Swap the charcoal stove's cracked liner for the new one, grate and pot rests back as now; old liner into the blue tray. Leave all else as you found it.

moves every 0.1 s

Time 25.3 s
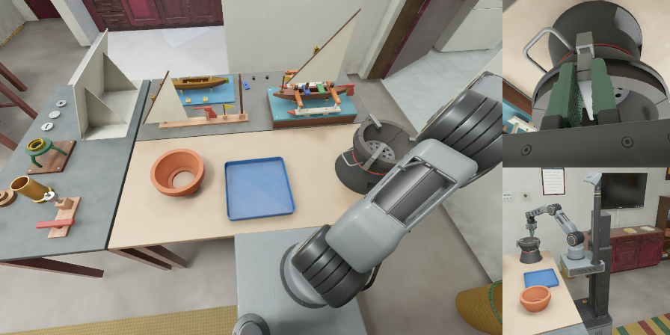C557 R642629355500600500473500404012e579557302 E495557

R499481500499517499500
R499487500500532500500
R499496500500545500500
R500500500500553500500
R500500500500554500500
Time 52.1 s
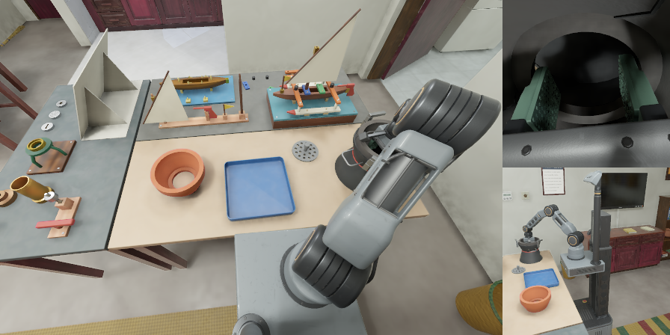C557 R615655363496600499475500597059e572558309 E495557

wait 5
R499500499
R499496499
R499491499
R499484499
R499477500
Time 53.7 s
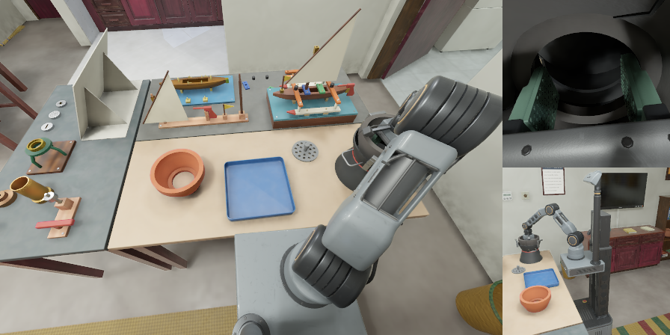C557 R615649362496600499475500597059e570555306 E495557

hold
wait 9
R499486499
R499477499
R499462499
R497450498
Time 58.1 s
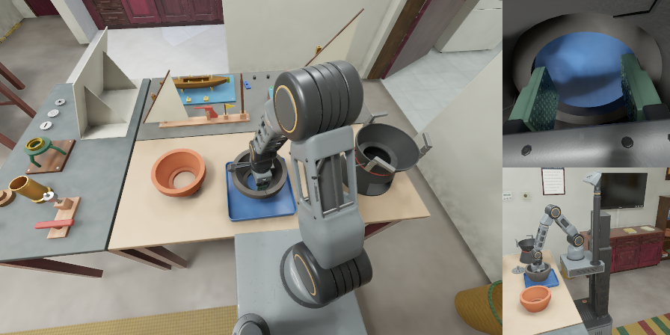C558 R507676345497600499475500597059e522549307 E495557

R501518498
R501510497
R501506498
R500504498
R500502499
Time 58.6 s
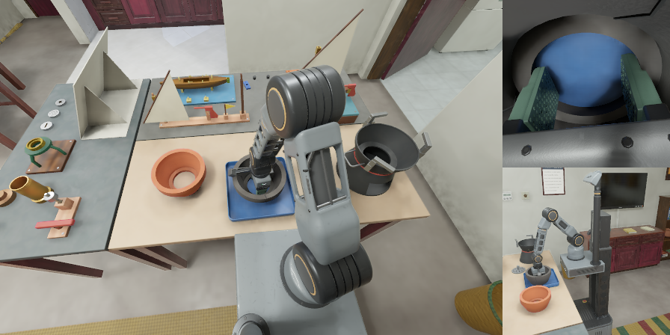C557 R507682345497600499475500597059e520554313 E495557

hold
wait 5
R500502498500500500490
R500502498500500500490
R500502498500500500490
hold
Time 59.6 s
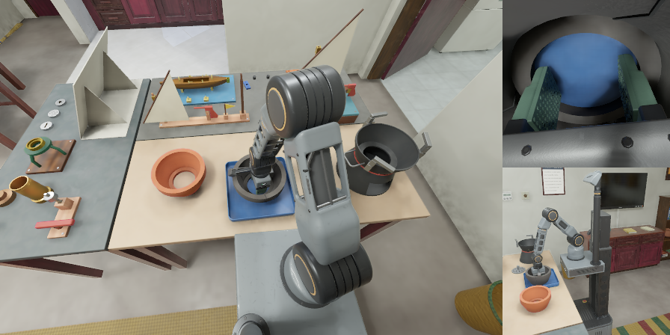C557 R507682345497600499475500597055e520554313 E495557

R501501498500500500495
hold
R500497498
R499490498
R498477499
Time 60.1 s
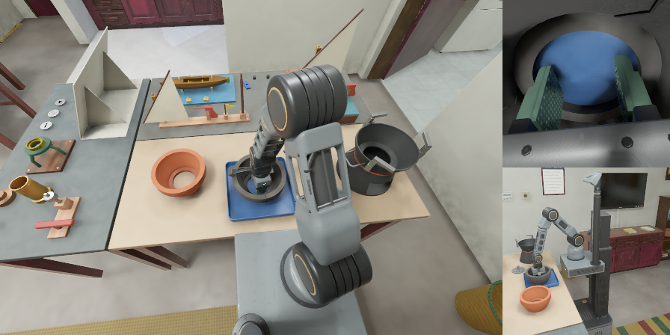C557 R507680345497600500475500597049e520553312 E495557

R494463500
R488454500
R480452500
R471456501
R461464502
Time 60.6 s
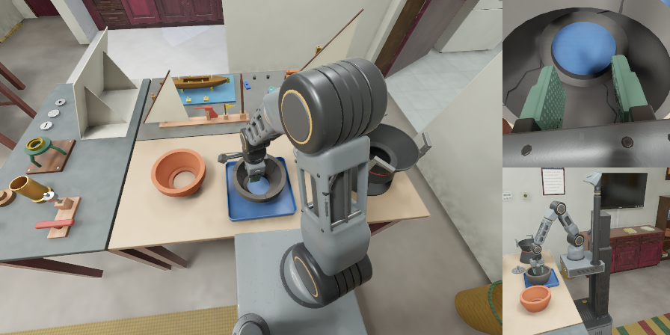C557 R499658345497600500475500597045e523542297 E495557

R453474503
R448485503
R446493503
R446499503
R445502504
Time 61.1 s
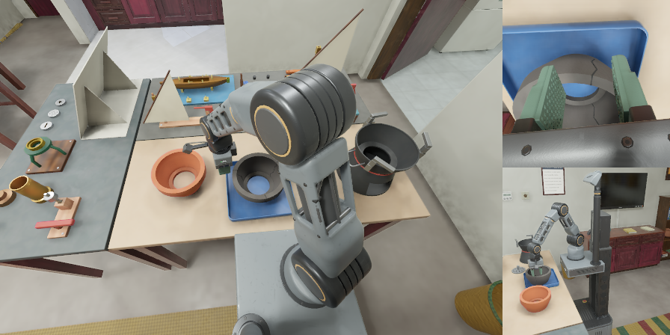C557 R476650347497600500475500597045e513545296 E495557

R445503504
R445504503500500501500
R446504503
R446505503
R447505504
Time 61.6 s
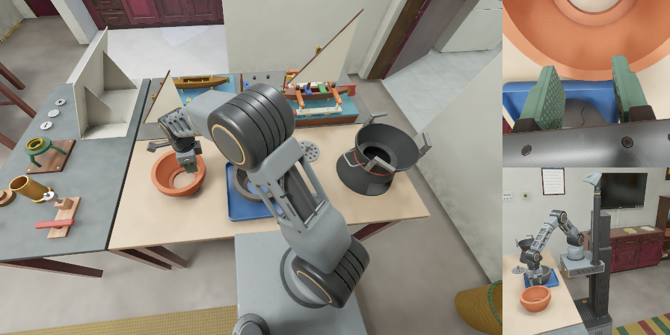C557 R445651350497600499475500597045e498556301 E495557

R456508503
R473512501
R489513500
R497508500
hold
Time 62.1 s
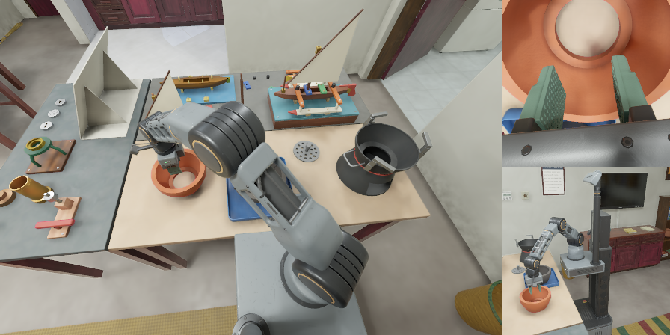C557 R432656351497600499475500597045e490565303 E495557

hold
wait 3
R501500499
R502500499
hold
hold
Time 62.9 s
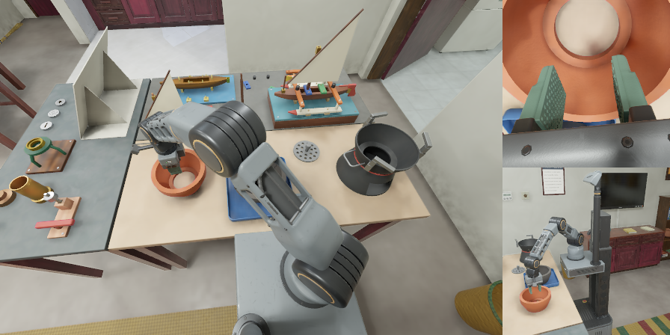C557 R432656351497600499475500597045e490564303 E495557

hold
R500509499
R501520499
R501536499
R501547500
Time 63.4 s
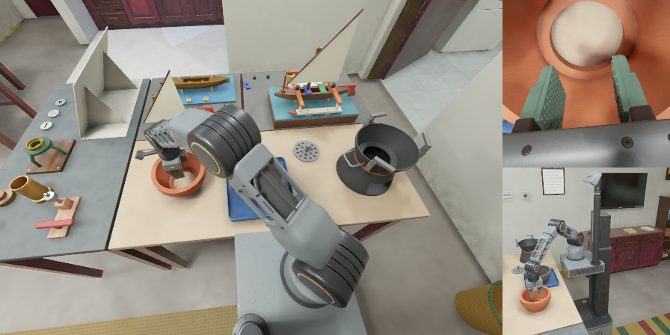C557 R432666351497600499475500597045e488568305 E495557

R501547500
R501539499
R500527499
R500519499
R500510499
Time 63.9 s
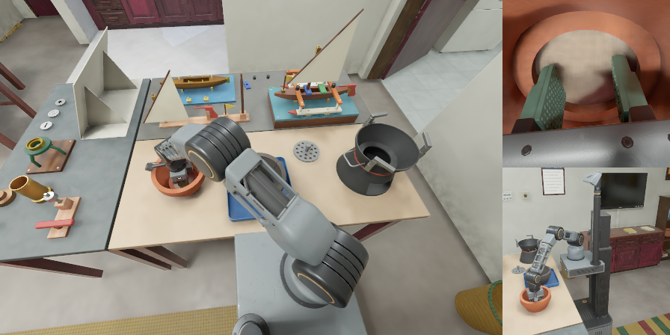C557 R432683352497600499475500597045e484578309 E495557

hold
hold
hold
R500501499500500500524
hold
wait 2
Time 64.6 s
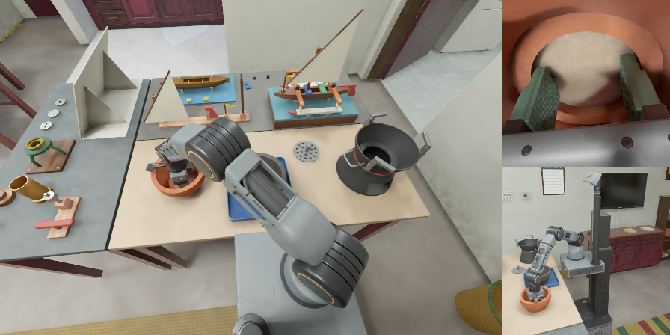C557 R432683352496600499475500597059e484579309 E495557

hold
R500501499
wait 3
R500500499
R500496499
R500491499
R500484499
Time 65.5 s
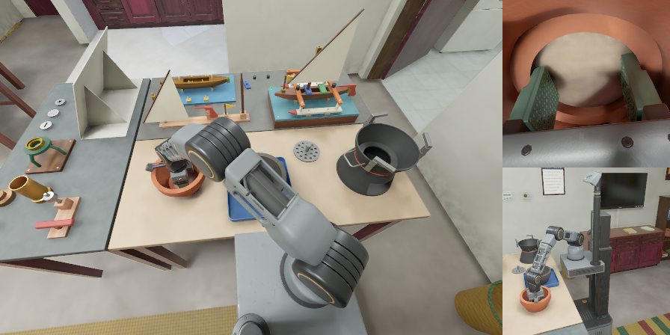C558 R433683351496600499475500597059e484578309 E495557

R500477499
R499473501
R499476500
R500484500
hold
